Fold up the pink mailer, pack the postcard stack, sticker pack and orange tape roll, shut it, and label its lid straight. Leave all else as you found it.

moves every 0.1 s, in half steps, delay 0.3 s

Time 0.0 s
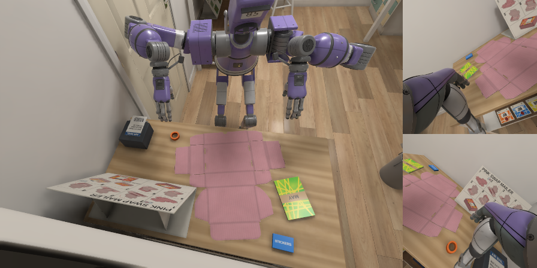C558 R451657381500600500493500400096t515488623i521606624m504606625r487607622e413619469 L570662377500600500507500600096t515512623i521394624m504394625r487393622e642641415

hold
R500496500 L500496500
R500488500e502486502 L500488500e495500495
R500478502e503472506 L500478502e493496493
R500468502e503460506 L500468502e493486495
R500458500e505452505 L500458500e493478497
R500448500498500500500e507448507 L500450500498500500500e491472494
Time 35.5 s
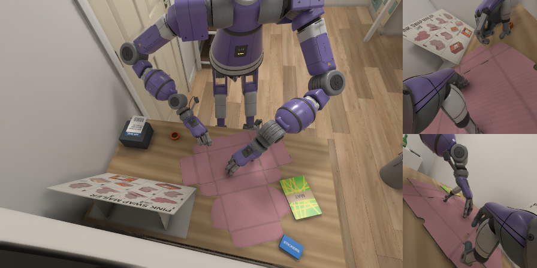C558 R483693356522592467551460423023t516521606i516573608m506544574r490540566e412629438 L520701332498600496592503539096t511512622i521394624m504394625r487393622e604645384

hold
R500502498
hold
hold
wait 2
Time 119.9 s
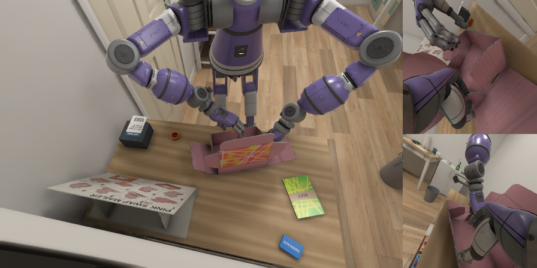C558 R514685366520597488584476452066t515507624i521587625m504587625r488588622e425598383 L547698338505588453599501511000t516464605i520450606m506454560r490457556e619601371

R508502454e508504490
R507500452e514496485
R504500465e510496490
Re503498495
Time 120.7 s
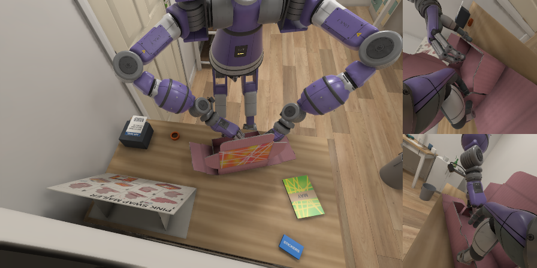C558 R515690357521597488584476451067t516505624i521587625m504587625r488588622e426604383 L547698338505588453599501511000t516464605i520450606m506454560r490457556e619601371

R499500514t498503500
R497500517
R497500515t499502500
R499498514t500503500i500499500m500498500r500498500
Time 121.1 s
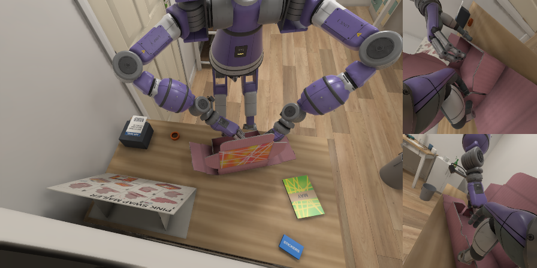C558 R515690359521597488584476452065t515507624i521587625m504587625r488588622e425604384 L547698338505588453599501511000t516464605i520450606m506454560r490457556e619601371

R494468511t501507500i500493500m500493500r500493500e483482517
R484432503502498500500t501510500i500488500m500488500r500488500e471454528
R457432488500490500500t501505500i500498500m500499500r500496500
R428462475500482500500t501517497i500492499m500496499r500496500
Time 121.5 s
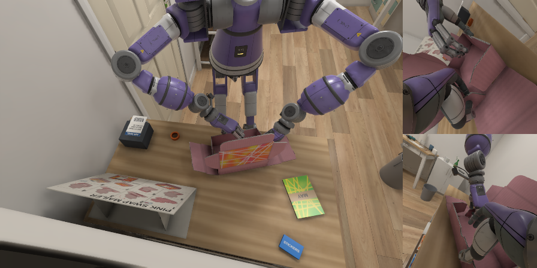C558 R515689362521597488584476452062t514509624i521587625m504586625r488587622e424604385 L547698338505588453599501511000t516464605i520450606m506454560r490457556e619601371

R410482464502478498500t502529493i499485497m500493498r500497500
R405490459502478498500t500499500i500496500m500496500e477462539
R401492460502476500500t499489502m500499501e479484539
R397494462503476504500e479502539
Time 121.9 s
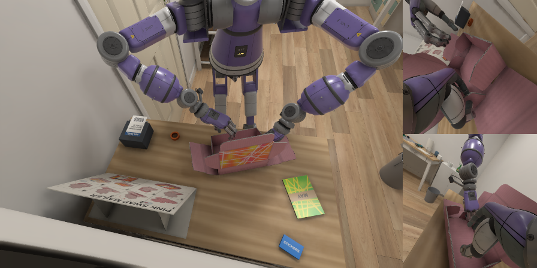C558 R502677358523597490589475461030t516529622i521573624m504576624r488577622e416591395 L547698338505588453599501511000t516464605i520450606m506454560r490457556e619601371

R401494462502476502500e480520536
R401496460500476502500e488530523
R402502455500474500500e498534502
R403510451501472496500e512538477
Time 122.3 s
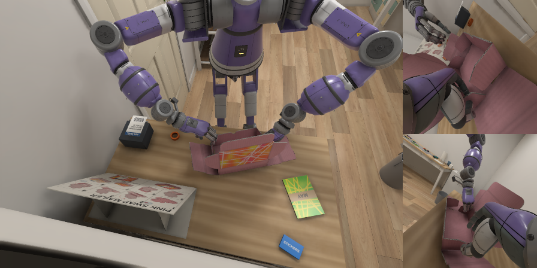C558 R484675352524597493593475474041t515519624i521575625m504576625r488575622e412589401 L547698338505588453599501511000t516464605i520450606m506454560r490457556e619601371

R409516450500470492500
R415522449500468490500
R450534461500474490500
R487550474500484492500
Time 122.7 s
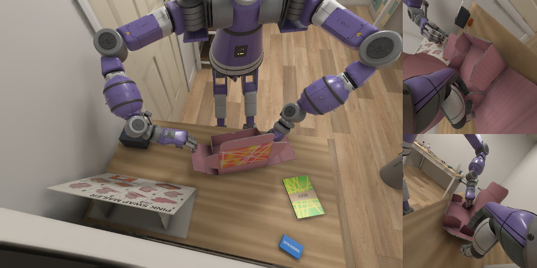C558 R464675343528596498596472493042t515519624i521575625m504576625r488575622e412596402 L547698338505588453599500511000t516464605i520450606m506454560r490457556e619601371

R514558487501492494500
R519558492501496494500
R515540495501498494500
R507518497
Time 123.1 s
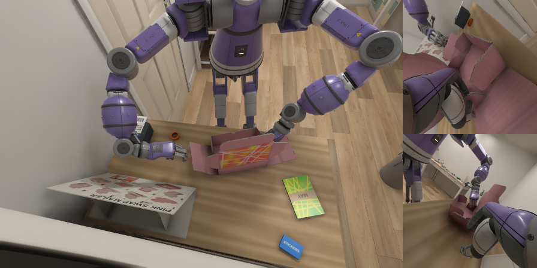C558 R456683336535594503593465508042t515519624i521575625m504576625r488575622e421606390 L547698338505588453599500511000t516464605i520450606m506454560r490457556e619601371

hold
hold
hold
hold
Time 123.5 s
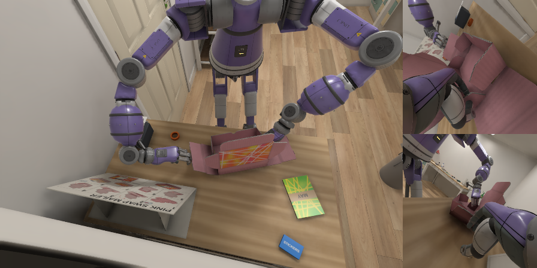C558 R458689336538592504592462509042t515519624i521575625m504576625r488575622e426613386 L547698338505588453599500511000t516464605i520450606m506454560r490457556e619601371

R502502500
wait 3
R522492500r500501500
R543482502500498498500i500501500
R555474502
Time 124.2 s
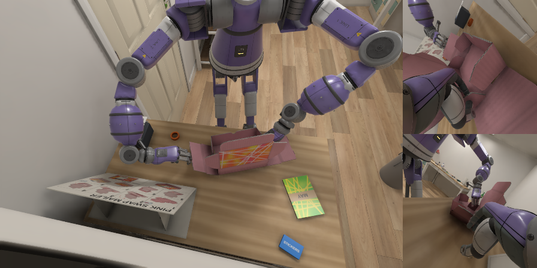C558 R458689336538592504592462509042t515519624i521575625m504575625r488575622e426613386 L547698338505588453599500511000t516464605i520450606m506454560r490457556e619601371

R555476502502500498500t500499500m500501500
R555476500501500496500
R553478500501498496500
R555484502500498492500
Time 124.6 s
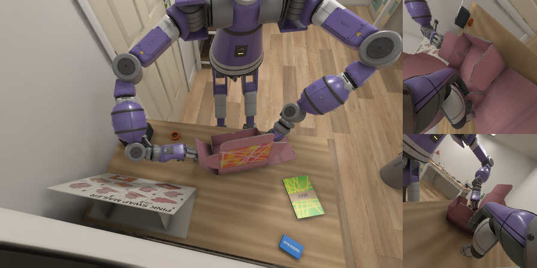C558 R469685337539592504592461510042t515518624i521576625m504575625r488576622e423609387 L547698338505588453599500511000t516464605i520450606m506454560r490457556e619601371

R562494507502498487500e506502491
R569510509504498487500m500505501
R571516507502498491500m500506501
R562518507501498494500m500505500
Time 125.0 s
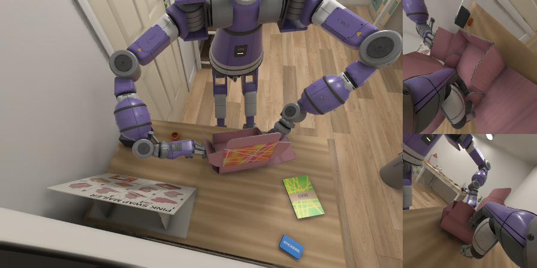C558 R477680337544590504589456510042t515518624i521576625m504573625r488576622e423607388 L547699338505588453599500512000t517465606i520451606m506455560r490457556e619601371

R558522507i500501500m500505500r500501500
R556528506500500510500
R561536509499498525500t500499500m500511502
R552534506498498535500i500504500m500513502
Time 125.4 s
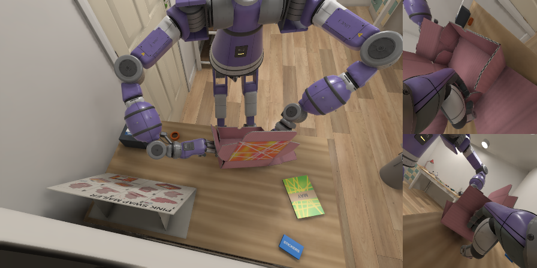C558 R490682339552585505585448509040t515518624i521575625m504571624r488576622e426611385 L548699337505588453599501512000t518466606i520451604m507455563r490457556e620602372

R539530503498498541500i500503500m499515502 Lt500478485i503513491
R527526501496498543500i500501500m499515502
R523528504498498541500t500503500i500498500m499509502r500498500
R521528502497498539500t501504500i500499500m499504501
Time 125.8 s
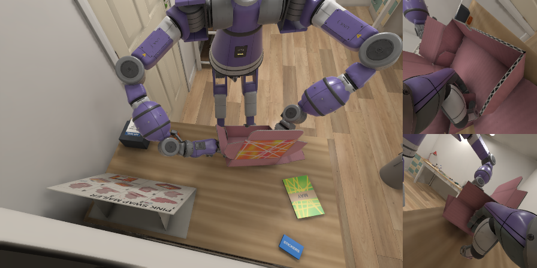C558 R497688340535594504593465510042t515517624i521577625m505570624r488577622e428608382 L549700337506588453599500513000t523468609i520451607m506455563r490457556e620602371

R518530501497498537500t501510499i500495500m499499500r500496500e542466462
R516528501500498533500t502520496i500490498m499495498e540476466
R514524501501498526500t502522495i500487498m499496499r500495500e535484471
R512522500502498520500t502522493i499486497m499496499e532490474
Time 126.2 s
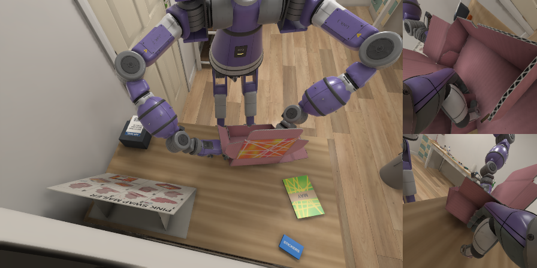C558 R496692340514599500598486511036t515521624i521575625m505569624r488574622e431601378 L549700337507588454599499513000t526468609i520453607m506454563r490457556e620602371

R512520500501498516500t500511497r500495500e526494477
R508518500i500495499m500501501e521496482
R506514501501498508500t498484507i501506503m500507504
R504510499t498485506i501508503m500507504r500497500
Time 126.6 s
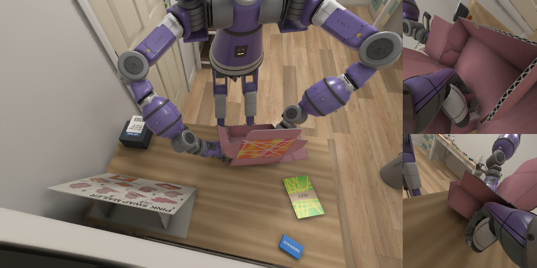C558 R496696340506600500599494511000t517546618i520559622m504557622r488568622e433601376 L549701337507589454599499513000t526468609i520453607m506454563r490457556e619602371

R502510498503498504500t499494503i500503501m500503502r500495500
R500508498502498500500t501511497i500493499m500499500
R498504498501498496500t502517494i499489497m500498499r500495500
R497502496501500494500t503522491i499487496m500496498
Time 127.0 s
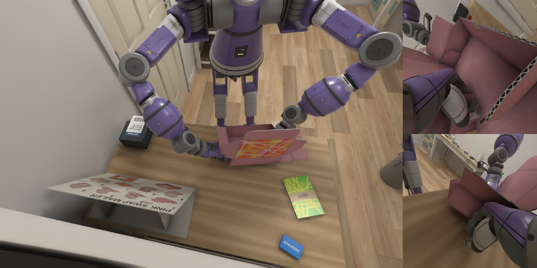C558 R496697340505600500599495511013t515534623i521565625m505558624r488565622e433602376 L549701337507589454599499512000t526468609i520453607m506454563r490457556e619602371

R500502498503500493500t502515493i499491497m500497499r500495500
R500502500503500493500t501508497i500494498m499500500
R500502500501500494500t500500501i500497500m499503502
R500502498t499492503i501502501m499504502
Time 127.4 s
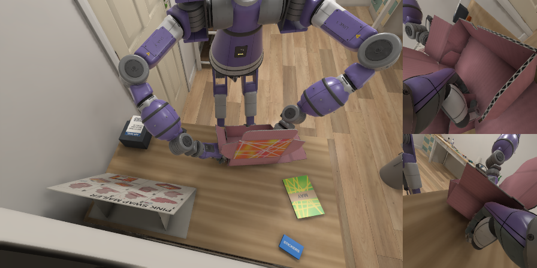C558 R495697340510599501599490511000t517548619i520557623m505552622r488559622e432605378 L548701338506589454599499512000t525468609i520453607m506454563r490457556e619602371

Rt499491503m500504502
Rm500503502
Rt501507498i500495499m500500501
Rt502520492i499488496m500497498
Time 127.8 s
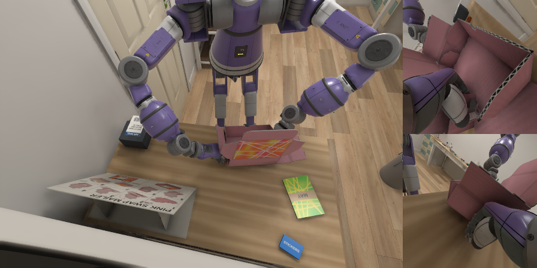C558 R495697340514599501598486511000t516542622i521559624m504552623r488556622e431607379 L548701338506588454599499512000t525468609i520453607m506454563r490457556e619603371

Rt503524489i499486495m500496497
Rt502515493i499490496m500498498
Rt501505498i500495499m500501501
R500502500502500500500t500499500i500498500m500503502 L496500501
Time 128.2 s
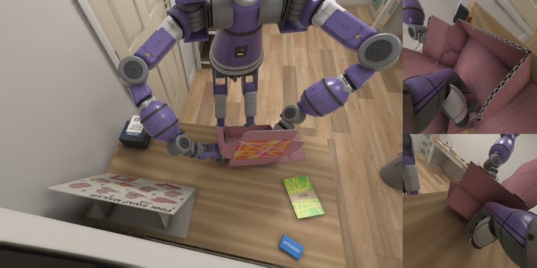C558 R495697340514599501598486511000t516548620i521556624m504550622r488556622e431607379 L548701338506588454599500512000t525468609i520453607m506454563r490457556e619603371

R491502504502502498500t499493501i500503500m500508502r499505501 L502500502
R479504506502504498500t499480503i500513501m500515502r500509500 L509502504498504500500e517510513
R471502508501504496500t499473503i500519501m500520502r500513500 L511502506e524512518
R469502506501504496500t499477502 L513502506500504500500t497480486
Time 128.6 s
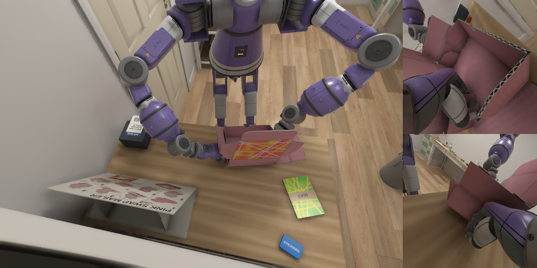C558 R494697340515599501598485511000t516546621i521557625m504551623r488557622e430607379 L548701338506588454599500512000t525467608i520453606m507454563r490457556e619603371

R469502508501506496500m500513500r500510500 L515502505500504500500
R469502506501506496500t500495500m500513500r500507500 L517502503500504500500
R471500506499504496500m500511500 L517504505500504500500
R471500506499504496500t500501501i500499500m500508500 L517504505500504500500
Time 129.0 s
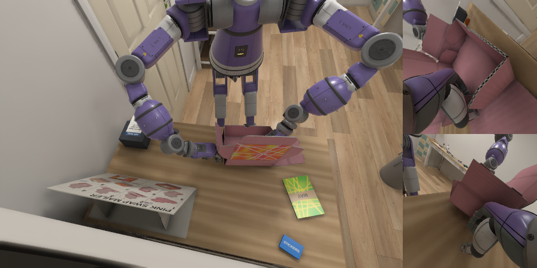C558 R489697341518598502598482508037t515520624i521575626m504569625r488569622e428608382 L551701339505588453600500510000t523466608i520453605m507455563r490457556e622604373

R467498506501504494500m500502500 L517504505
R464496505500504492500m500496500 L515504505500502500500t499480487i502511493
R460490501500504490500m500494500
R458488502500502490500m500495500 L504504501
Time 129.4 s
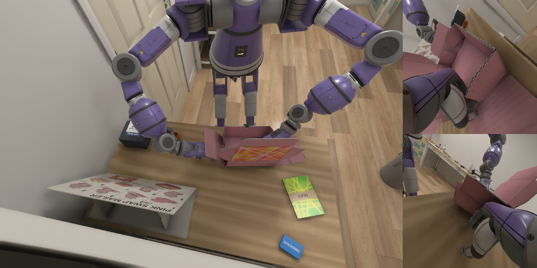C558 R482697342522598501597478504045t515518625i521575626m504582625r488575622e423609388 L554701340504588453600500507000t522466608i520453605m507455563r490456556e626604376

R453484499500500488500
R455484498502500487500
R455484498502500487500 L502502500500500502500
R459486498500500488500 Lt500480487
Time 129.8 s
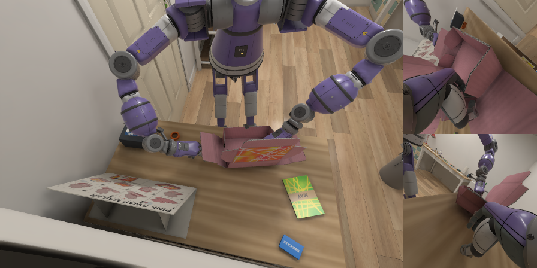C558 R474695343529596500596471502042t515519625i521575626m504576625r488575622e420610391 L555702340503588453600499506000t522466608i520453605m507455563r490456556e627604377

R473490499500500492500
L500504500
hold
hold
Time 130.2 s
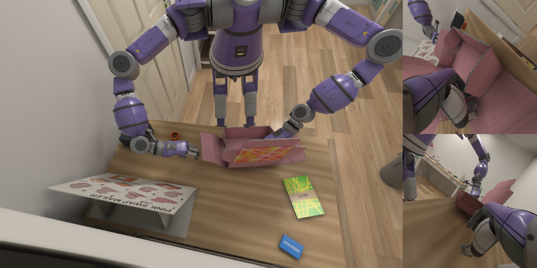C558 R465691342538593501593462502041t515519625i521575626m504575625r488575622e418611394 L556701340503588453600500505000t522466608i520453605m507455563r490456556e627604377

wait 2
Lt501480487i502510493
R502500502
hold
R500500500
hold
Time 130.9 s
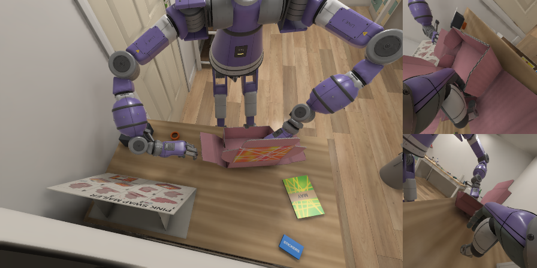C558 R465691342538593501593462502041t515519625i521575626m504575625r488575622e419611394 L556702340503588453600500505000t522466608i520453605m507455563r490456556e627604377

R500502500
R504510509500498500500 L498504500501498496500
R505518515 L498504500500498492500
R504514511 L498504500500500490500e481490485
R501506506 L498504500502500489500
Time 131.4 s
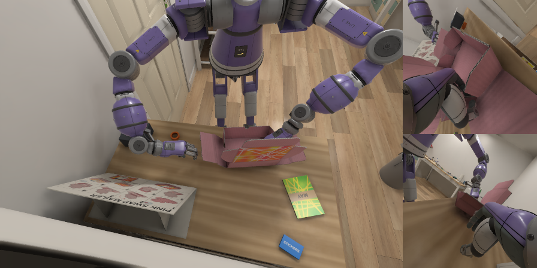C558 R465691343538593501593462502041t515519625i521575626m504575625r488575622e418611395 L556702340503588453600499506000t522466608i520453605m507455563r490456556e626604376

L498504500502500489500t502480487i502510494
L498504500500500490500e479492484
L498504500500498490500
L498504500502498489500e481494487
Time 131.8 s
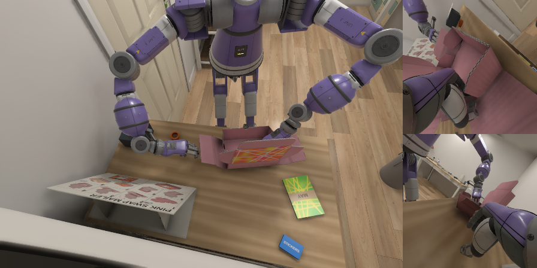C558 R466694345538593501593462503041t515519625i521575626m504575625r488575622e418612395 L555702340509588453600493506000t522466608i520453605m507455563r490456556e623601374

hold
hold
hold
R516492501500506498500t500497500i500503500m500502500r500503500
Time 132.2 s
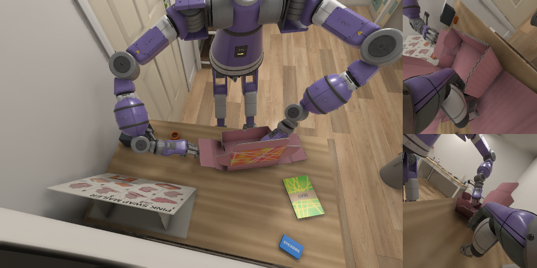C558 R466694345538593501593462503041t515519625i521575626m504575625r488575622e418612395 L555702340516587454599484506000t523466607i520452605m507455563r490456556e618599370

R533482502499514496500i500502500r500502500
R539478503499518496500t500495500i500505500m500506501r500505500
R540478505499520494500t500498500i500502500m500503501r500502500
R542478508499522494500t500495500i500505500m500508500r500505500
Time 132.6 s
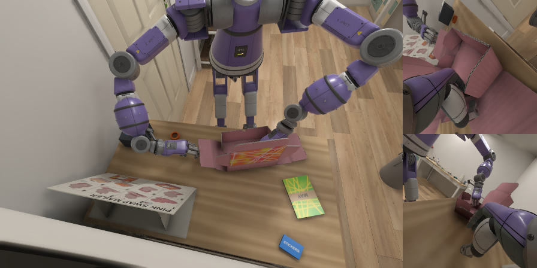C558 R467693345538592501592462501042t515518625i521575626m504575625r488576622e418612396 L555702340517587454599484506000t523466607i520452605m507455563r490457556e618599370

R541476515499526496500t500498500i500502500m500504500r500502500 Lt502480487i502509495
R542474517499526496500t501494500i500506500m499508499r500506500
R542474517499526494500t501498500i500502500m499504500r500502500
R542480517499528496500t500493500i500506500m500508499r500506500
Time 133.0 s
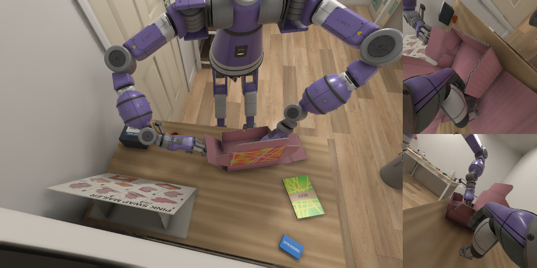C558 R476688346541591495590459488051t514514625i521580626m504581626r488580622e414609401 L555702340517587454599484506000t523466607i520452605m507455563r490456556e618599370

R540486517500530498500t500497500i500503500m500505500r500503500
R542492519500532500500t500493500i500506500m500508499r500506500
R543496520498534500500
R539500521498532502500t500494500i500506500m501506500r500506500
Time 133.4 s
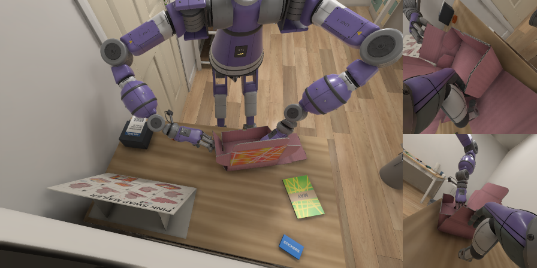C558 R484683349541590486585456471062t515509625i521585626m503588625r488585622e410607408 L555702340516587454599484506000t523466607i520452605m507455563r490457556e618599370

R537504522499532506500i500506499m501500500
R536506520498534509500t500496499i500508499m500499500r500504500
R536506520498536509500t500496500i500509499m500500501r500503500
R534506518496536509500t500497500i500509499m500501501 L500502500
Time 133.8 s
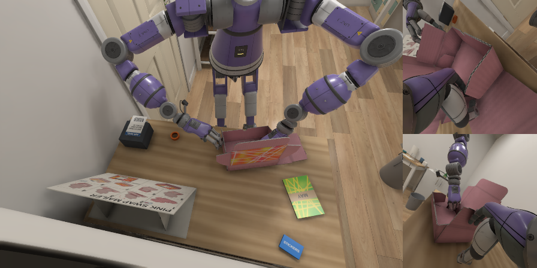C558 R493682353535590476575457450077t515502625i521590626m504597625r488593622e408613416 L555702340516587454599484506000t524466607i520452605m507455563r490457556e619599370

R536506516493536507500t500499500i501507499
R535508514493536507500t500499500i501506499m500501500r500502500
R535510514496536509500i502506500
R533510512498536509500
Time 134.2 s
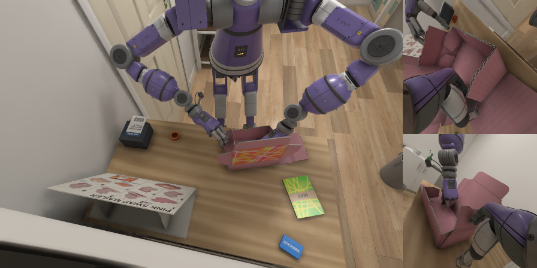C558 R499684357523592468565461435084t515497625i520596625m504596625r488596622e410622421 L555702340517587454599484506000t524466607i520452606m507455563r490457556e618599370

R532510510498536509500t500499500i503502500m500501500r500501500
R532512510498536509500e568580495
R532512508498536509500i503498500
R524510498499524506500i503497500
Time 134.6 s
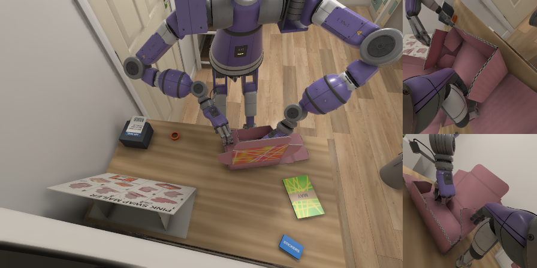C558 R505685360507592460545462419089t515496625i520603625m504597625r488598622e421642423 L555702340517587454599484506000t524466607i520452606m507455563r490457556e618599370

R515508485501512504500i503496501
R509504474i503495501
R507504470
R507506470500500502500i502496501
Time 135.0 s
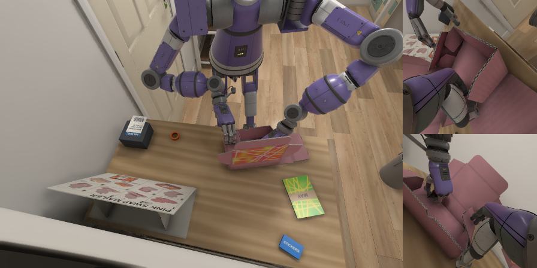C558 R509686360494591459528462412089t515496625i521602624m504598626r488598622e433653423 L555702340517587454599484506000t524466607i520452606m507455563r490457556e618599370

R505504471i501497500
R504504479i501497500
R504504487502500500500i500498500
R505508495507500503500
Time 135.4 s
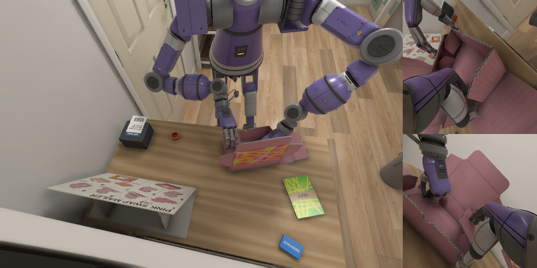C558 R510687355493591459527462411089t515494624i522599625m504598626r488598622e435654420 L555702340517587454599484506000t525466607i520452606m507455563r490457556e618599370

R505512495514500508500t501502500
R505518495516500511500i500499501
R505522493518502511500t500501500
R505520493516502507500
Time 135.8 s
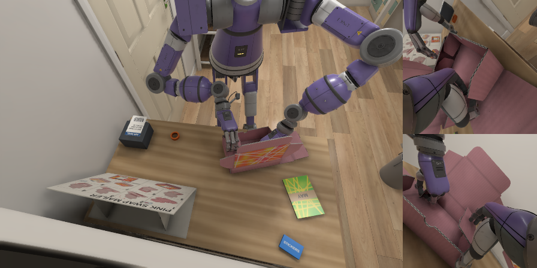C558 R511687353492592460527464411088t515495624i522597625m504598626r488598622e436654418 L555702340517587454599484506000t525466607i520452606m507455563r490457556e618599370

hold
hold
R500518498507498503500m501501501
Lt501481488i502510493
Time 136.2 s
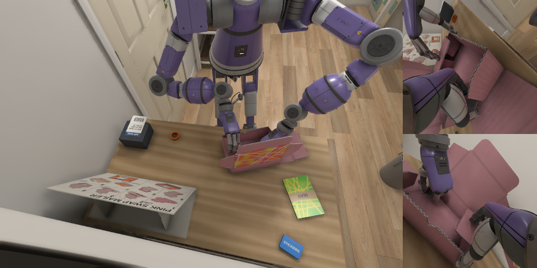C558 R512688353487594468527473408088t515495624i520598625m503598625r488598622e439655415 L555702340517587454599484506000t525466607i520452606m507455563r490457556e618599370

Ri503498501m502501501 L498510500
L498518500
R498510500500496498500 L498524500e505530507
R497504507488490492500e470484516 L500528502
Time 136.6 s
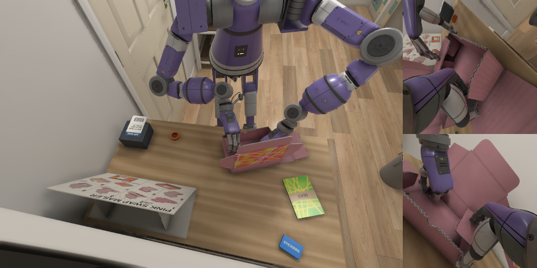C558 R512688353487594468528472408088t515495624i520598625m503598625r488598622e439655415 L555702340517587454599484506000t525466607i520452606m507455563r490457556e618599370

R496494509480488490500 L502528502t495481489i503512491
R496488509477488488500
R500490498486490492500m499499500
R503496485495494497500i500498500
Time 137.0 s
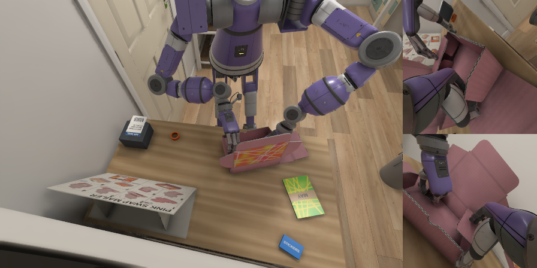C558 R511688353490592463529467410088t515496624i522599626m505599626r488598622e437654417 L555704340517587454599484506000t526465605i520452606m507455563r490457556e619601371

R503500475i499499500
R501502475t500501500i499500499
R501500482i499501499
hold
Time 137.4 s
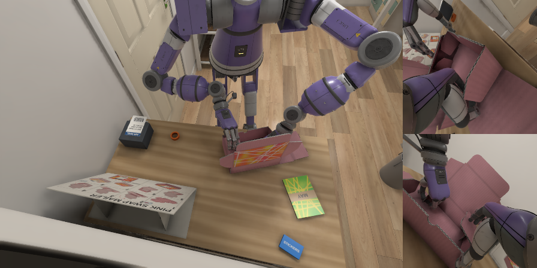C558 R512686353498588453532456416087t515495624i523596626m504598626r488598622e432652419 L555704340517587454599484506000t525465605i520451606m506454563r490457556e619601371

R504508491507500505500t500504501i499502500
R506516489518502511500t499505502
R508522488523502516500t499506502
R508522490523502516500t500507502
